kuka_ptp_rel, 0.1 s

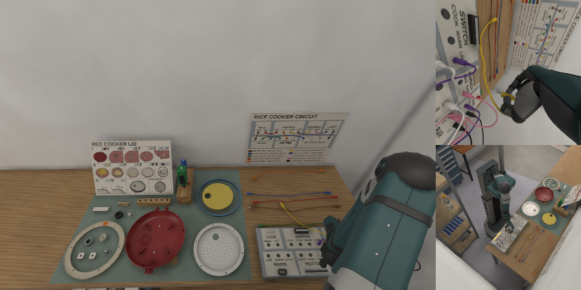R joints 32 53 135 -72 -68, 452 -276 152, 22 -80 -56, 96 27 0, 0, tips 16 36 107, 18 55 110, 7 45 63. Torso joints 780. Base. Camera 24 181 940, 74 8 -66, 10 -99 0

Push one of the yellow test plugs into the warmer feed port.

PTP_REL {A1 0.21, A2 2.68, A3 -2.08, A4 -0.83, A5 -0.32}
